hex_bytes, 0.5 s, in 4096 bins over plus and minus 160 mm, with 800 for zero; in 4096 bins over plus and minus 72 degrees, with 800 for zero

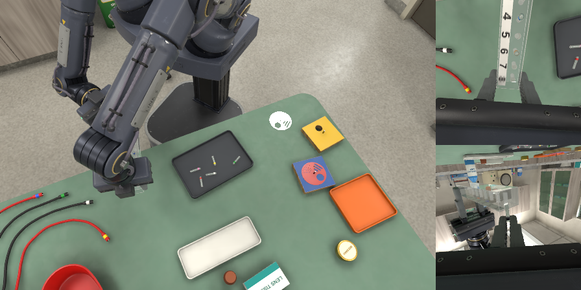R -220 619 380, 79 -1 -62, 62 0 79, 4. L -191 655 232, -2 100 8, 98 0 20, 34. Camera 753, 1 88 47, 100 -1 0

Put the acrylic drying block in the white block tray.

86E7F77FE800800800FAF8068078008028097F4C8A
